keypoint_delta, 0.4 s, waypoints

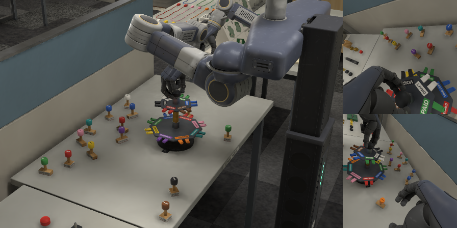R 146 779 1937, 9 97 -24, -93 0 -37, 42, tips 15 18 124, 23 76 126, 6 75 126, -10 40 66, -21 39 60. L 23 796 1660, 21 97 9, 89 -22 40, 29, tips 15 -22 125, 24 -66 126, 7 -67 126, -10 -40 66, -22 -39 60. Base. Camera 1005, 0 47 88, 100 -1 0

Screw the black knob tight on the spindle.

R500500500505500502496500498t500499500i500500500m500500500l500500500 L499500518490504441516496494t501480496i498508498m500506497r500500497l501499496 B500500500
